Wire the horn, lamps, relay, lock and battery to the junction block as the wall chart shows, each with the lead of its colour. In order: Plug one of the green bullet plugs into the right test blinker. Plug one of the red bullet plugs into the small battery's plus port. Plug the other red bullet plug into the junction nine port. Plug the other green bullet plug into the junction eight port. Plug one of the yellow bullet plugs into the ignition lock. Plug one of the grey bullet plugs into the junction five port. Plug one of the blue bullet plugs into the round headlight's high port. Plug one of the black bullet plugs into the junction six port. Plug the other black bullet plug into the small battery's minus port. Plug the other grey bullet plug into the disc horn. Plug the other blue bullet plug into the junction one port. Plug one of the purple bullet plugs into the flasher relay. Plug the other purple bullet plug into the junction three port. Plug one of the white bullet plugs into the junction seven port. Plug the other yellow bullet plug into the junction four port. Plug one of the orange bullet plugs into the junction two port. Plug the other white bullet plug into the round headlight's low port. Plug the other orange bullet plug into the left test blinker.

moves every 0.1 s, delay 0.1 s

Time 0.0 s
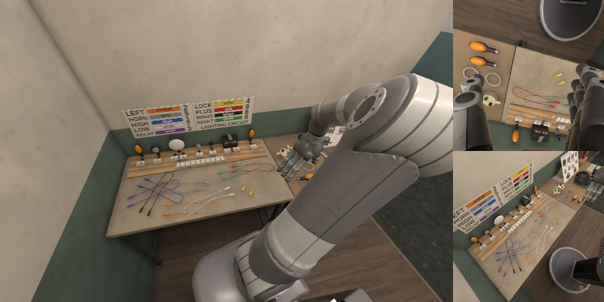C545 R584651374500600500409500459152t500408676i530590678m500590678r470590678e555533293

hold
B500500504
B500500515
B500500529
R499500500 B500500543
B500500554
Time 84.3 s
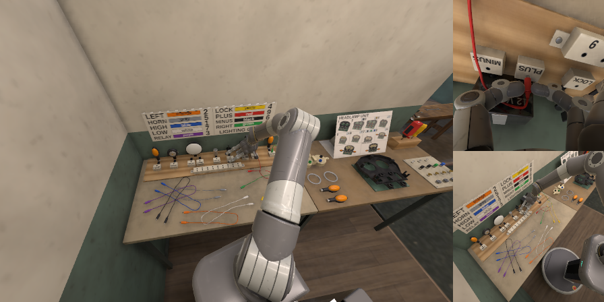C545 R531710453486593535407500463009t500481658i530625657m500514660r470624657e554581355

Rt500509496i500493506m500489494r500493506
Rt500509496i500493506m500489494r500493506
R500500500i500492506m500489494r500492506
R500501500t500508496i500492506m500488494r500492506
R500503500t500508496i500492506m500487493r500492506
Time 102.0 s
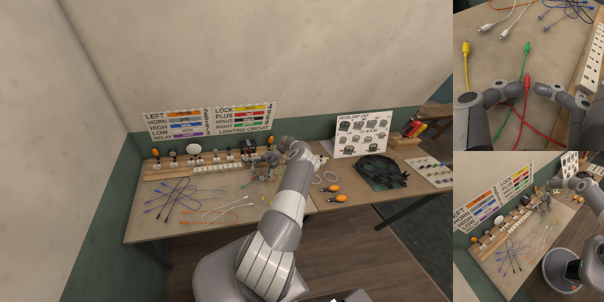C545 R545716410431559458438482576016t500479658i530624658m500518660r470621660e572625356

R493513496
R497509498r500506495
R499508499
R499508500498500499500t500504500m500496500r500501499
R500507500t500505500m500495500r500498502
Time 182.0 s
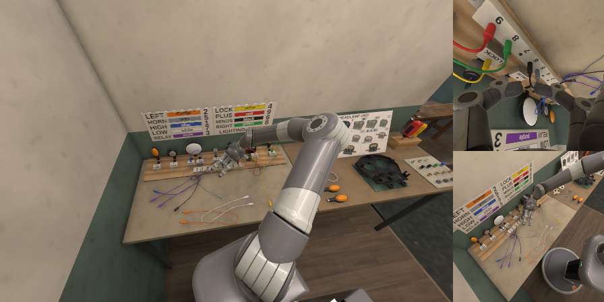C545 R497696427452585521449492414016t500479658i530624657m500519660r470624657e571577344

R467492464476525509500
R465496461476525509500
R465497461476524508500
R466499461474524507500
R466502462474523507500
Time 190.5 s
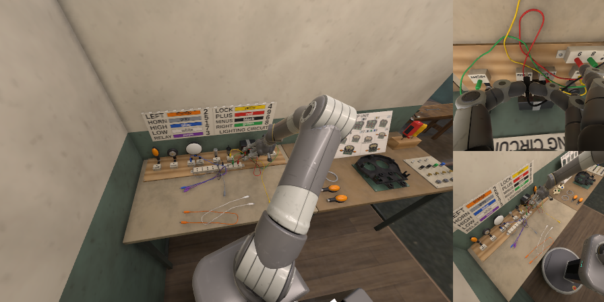C545 R550694438485591539402491483004t500483659i530594676m500511661r470594676e562562339

R497506531520483505500
R498509526518484505500
R499513520515487505500
R500515515512490505500
R501513508508493504500
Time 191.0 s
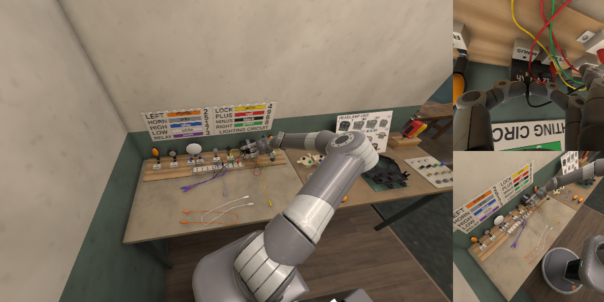C545 R548699453465574557412495453004t500484659i530594676m500511661r470594676e589588335

R500510503505497503500t500517489m500474482
R499505500
Rt500515490i500499500m500476484
R499500500t500512493i500497501m500481489r500497502
Rt500509495m500486492
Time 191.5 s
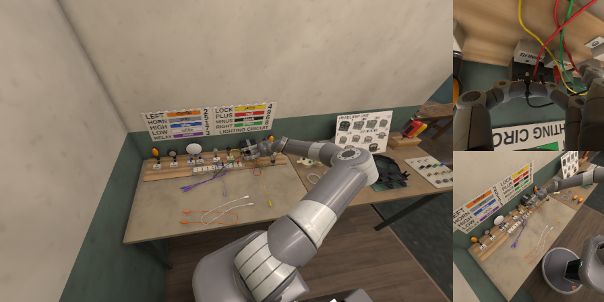C545 R549702454460569560414495449004t500484659i530594676m500511661r470594676e596601332

Ri500499501r500499501
Ri500501500
Rr500502499
R499500500
hold
hold
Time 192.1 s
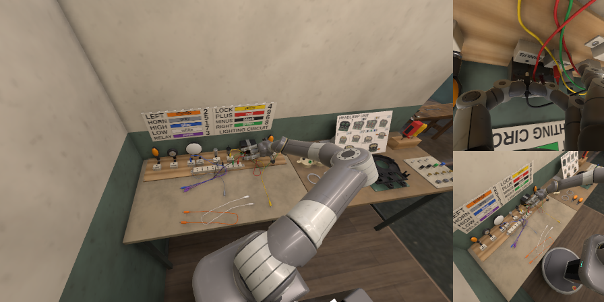C545 R548703454460569560414495449004t500484659i530593677m500511661r470593677e596601332

hold
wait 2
R501501499500497499500e501503500
R502503499501494499500e504510498
R502504499502494499500
R501505498501495499500t500511493i500501499m500484490r500501499
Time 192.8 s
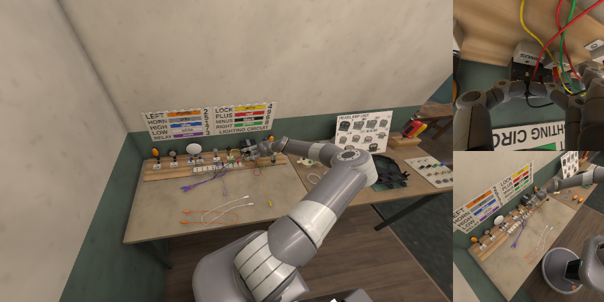C545 R549703454458569559417496445004t500484659i530593677m500511661r470594677e597603332

R500504499501497500500t500513492m500481488
R499505500t500512493m500482489r500500499
R500507500t500510494i500499500m500486492r500499501
R500507500i500500501r500500501
R500507500
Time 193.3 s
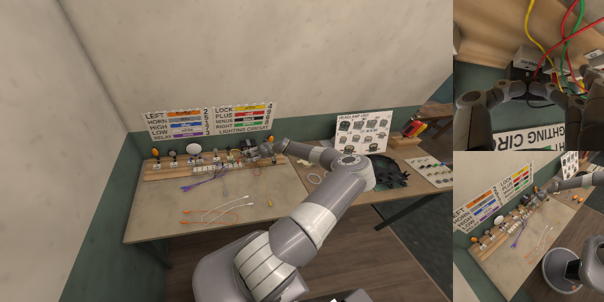C545 R549706454455568558419497441004t500484659i530594676m500511661r470594676e599608331

R500506500i500501500
hold
R500502499
Rr500500499
R500503500t500511493m500484490
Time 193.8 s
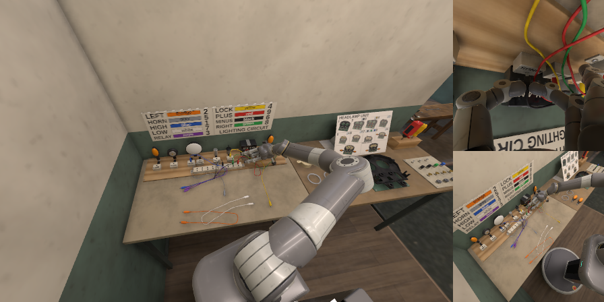C545 R549708454455568558419497441004t500484659i530594676m500511661r470594677e599610331

R500504500t500513492m500481488
R500505500t500514491m500479486
R500506500t500516490m500477484
R500508499t500517489m500475482
R499509499t500518489m500474482
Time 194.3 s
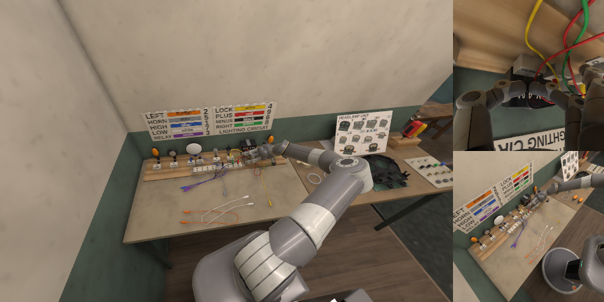C545 R549709454456568558419498441004t500484659i530594676m500511661r470594676e599611332

R499510499
R499510499
R499509500
R499507499
hold
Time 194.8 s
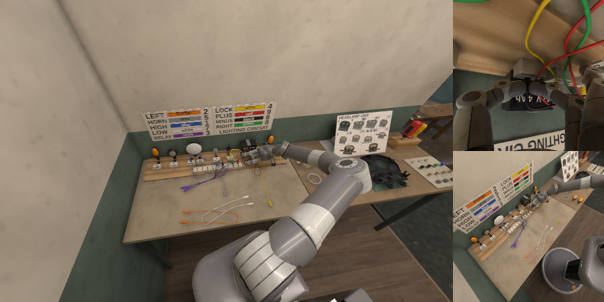C545 R549711454456568558419498441004t500484659i530594676m500511661r470594676e599612332

R499502500
R499498500
hold
R499498500t500517489i500499500m500475483r500500501
Rm500474482
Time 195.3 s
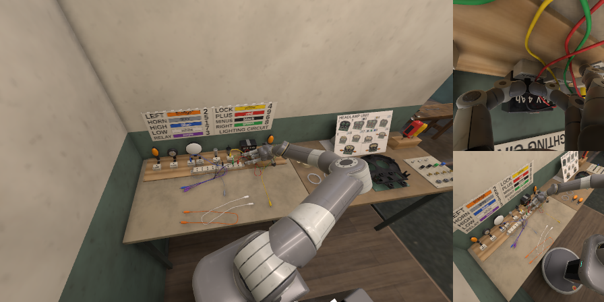C545 R549711453456569558419497441004t500484660i530594676m500511661r470594676e599611331

R499498500t500518487m500473481
R500500500i500501500
Rt500519487
hold
hold
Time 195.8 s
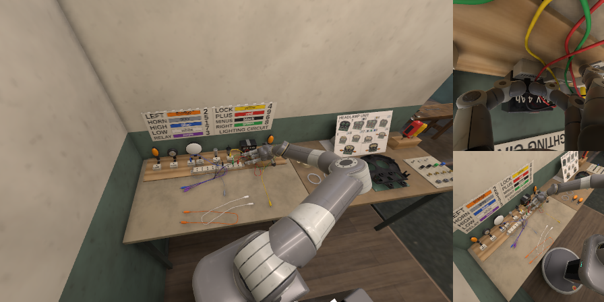C545 R549711454455568558419497441004t500484660i530595676m500511661r470594677e599612332

hold
Rt500516489i500504498m500477484r500504498
Rt500507494i500516491m500489492r500515492
Rt500498498i500524485m500503497r500527483
Rt500495499i500521486m500508499
Rt500495499i500515489m500509499r500517487
R500499499i500509493m500507501r500508492
Rt500499499m500503500r500506495
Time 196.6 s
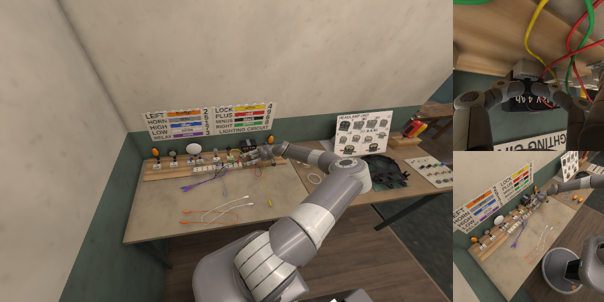C545 R549711454455568558419497441012t500481658i530619661m500516660r470621661e599612332

Ri500503498r500504496
R501498498r500503497
R502494496r500503497
R507485496
R513474498499500500500
